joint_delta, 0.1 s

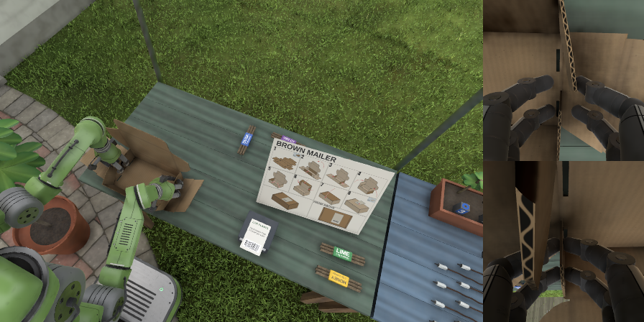R joints -15 -35 53 82 11 -77 -51, 518 -121 45, 60 -1 -80, 1 100 0, 0, tips 18 -9 145, 18 6 144, -18 7 144, -18 -8 144. L joints -10 -13 58 61 50 -135 -31, 486 130 56, 0 0 -100, 2 100 0, 20, tips 18 18 147, 18 -18 147, -18 -17 146, -18 17 147. Torso joints 788. Base. Camera 201 -523 1079, 45 17 -88, 42 -91 3

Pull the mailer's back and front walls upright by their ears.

R500501498499498503498500t500503499i500494498m500494497r500509496 L499500501499501499501491t500495500i500505500m500505500r500495500 B500500500
